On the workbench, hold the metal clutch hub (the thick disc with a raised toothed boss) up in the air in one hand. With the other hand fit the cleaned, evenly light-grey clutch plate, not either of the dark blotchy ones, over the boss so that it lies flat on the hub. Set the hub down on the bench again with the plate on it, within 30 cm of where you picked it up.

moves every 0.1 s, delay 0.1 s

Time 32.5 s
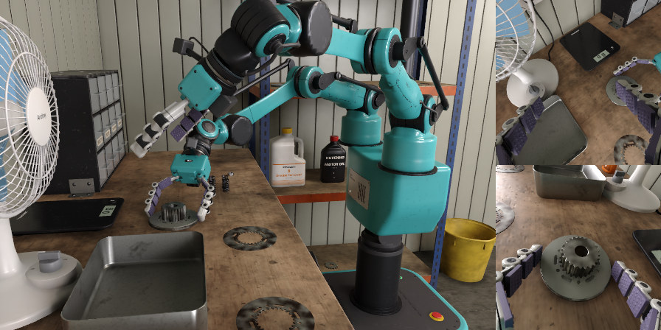C516 R461582447483553417402500520106e547519569 L463534411433571523533500594110e574496480

hold
hold
hold
R501498501500500500510
hold
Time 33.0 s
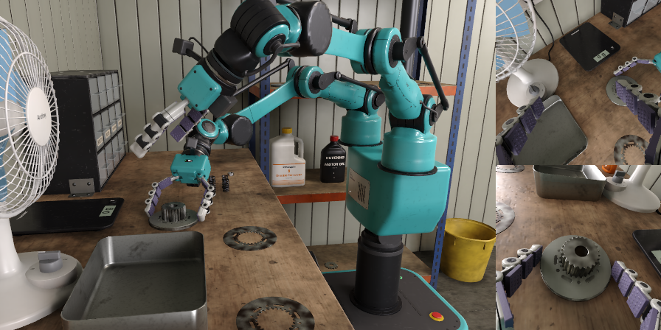C516 R461582447483553417402500520106e547519569 L463534411433571523533500594110e574496480

hold
hold
hold
R501495501
R501490501
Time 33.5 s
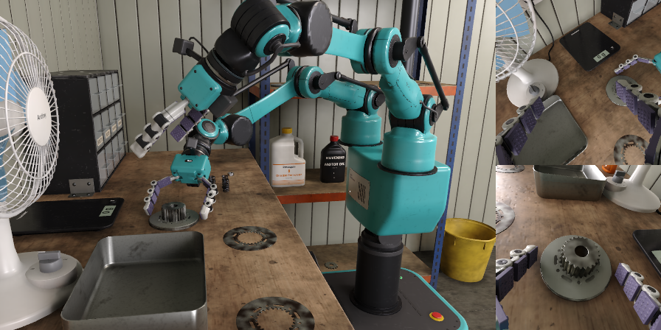C516 R461582447483553417402500520116e547519569 L463534411433571523533500594110e574496480

R501480503
R502470505501500500500
R503460511502500500500
R505454518504500499500
R506453525506500499500
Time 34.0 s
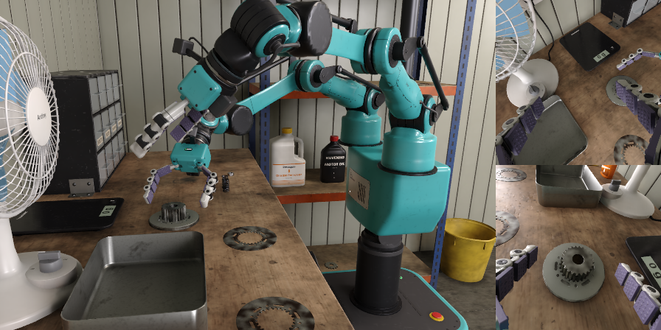C516 R461571449483554418402500520116e549509572 L463534411433571523533500594110e574496480

R506454529507500499500
R506462525506500499500
R505472519504500499500
R503483511
hold
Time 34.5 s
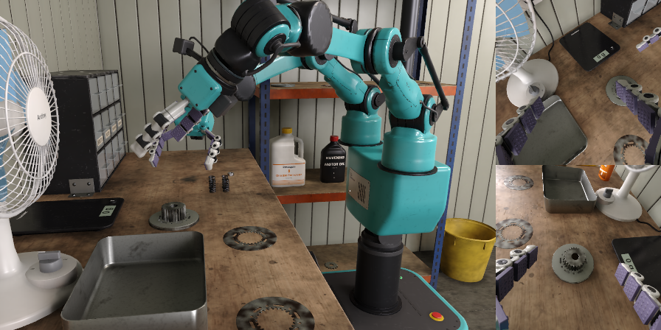C516 R463556458484561423402500520116e553495577 L463534411433571523533500594110e574496480

hold
hold
hold
hold
hold
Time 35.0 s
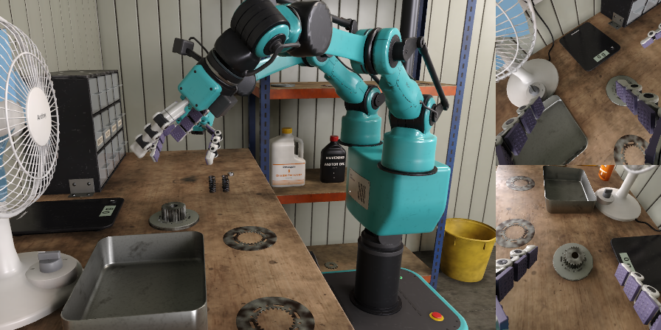C516 R463555459484561423402500520116e553495578 L463534411433571523533500594110e574496480

hold
hold
hold
hold
hold
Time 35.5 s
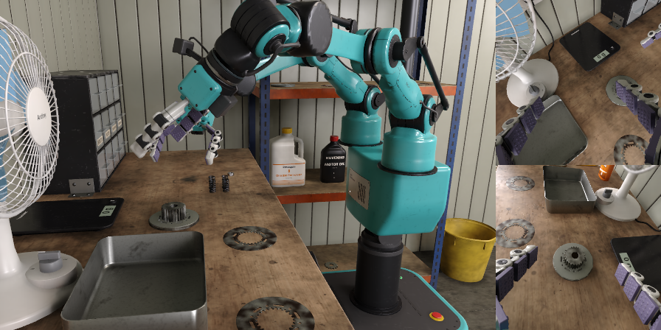C516 R463555459484561423402500520116e553495578 L463534411433571523533500594110e574496480

hold
hold
hold
hold
hold
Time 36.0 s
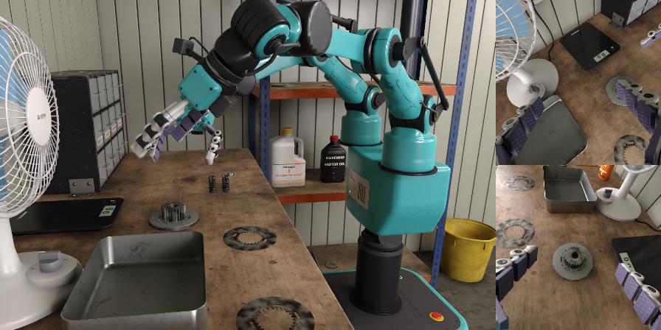C516 R463555459484561423402500520116e553495578 L463534411433571523533500594110e574496480

done
